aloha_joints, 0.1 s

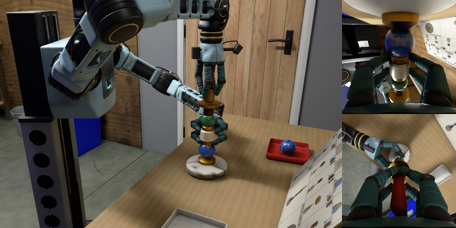R joints 141 41 -123 102 127 -88 124, 439 -179 258, 0 0 -100, 27 -96 0, 2, tips 19 -9 131, 19 9 130, -19 9 131, -19 -10 131. L joints 56 15 -77 74 -26 46 -9, 438 -176 115, -21 -98 0, 98 -21 0, 29, tips 19 24 130, 19 -21 130, -19 -26 130, -19 27 130. Torso joints 580. Base. Camera 339 -1013 495, -1 94 -35, 100 1 -1
[0.980, 0.256, -1.345, 1.287, -0.455, 0.797, -0.153, 0.26, 0.019, 0.024, 0.130, 0.019, -0.021, 0.130, -0.019, -0.026, 0.130, -0.019, 0.027, 0.130, 2.469, 0.709, -2.143, 1.783, 2.215, -1.532, 2.164, 0.02, 0.019, -0.009, 0.131, 0.019, 0.009, 0.130, -0.019, 0.009, 0.131, -0.019, -0.010, 0.131, 0.580, 0.000, 0.000, 0.000]

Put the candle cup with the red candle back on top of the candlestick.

[0.979, 0.257, -1.346, 1.285, -0.456, 0.797, -0.153, 0.13, 0.019, 0.016, 0.127, 0.019, -0.005, 0.124, -0.019, -0.002, 0.121, -0.019, 0.006, 0.124, 2.536, 0.675, -2.231, 1.785, 2.268, -1.486, 2.686, 0.02, 0.019, -0.008, 0.130, 0.019, 0.009, 0.130, -0.019, 0.009, 0.130, -0.019, -0.010, 0.131, 0.580, 0.000, 0.000, 0.000]
